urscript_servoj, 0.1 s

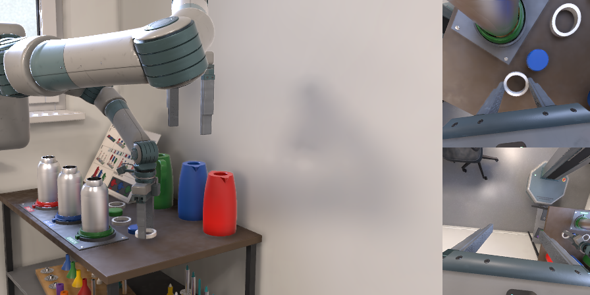R joints 106 76 -83 132 -71 104 -122, 398 -391 445, 0 0 -100, 0 100 0, 128. L joints 79 19 -121 98 72 -58 41, 525 70 30, 1 0 -100, 72 70 0, 65. Torso joints 816. Base. Camera -243 -1421 626, 57 80 -19, 82 -58 2
servoj([1.8575, 1.3293, -1.4470, 2.3046, -1.2464, 1.8214, -2.1227]) # right
rq_move(0) # right
servoj([1.3769, 0.3297, -2.1051, 1.7088, 1.2543, -1.0189, 0.7203]) # left
rq_move(126) # left
set_torso([0.816])
set_base([0.000, 0.000, 0.0000])

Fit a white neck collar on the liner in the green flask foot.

servoj([1.4662, 0.3530, -2.0851, 1.7965, 1.3180, -1.0640, 0.7356]) # left
rq_move(146) # left
set_base([0.000, 0.000, -0.0005])
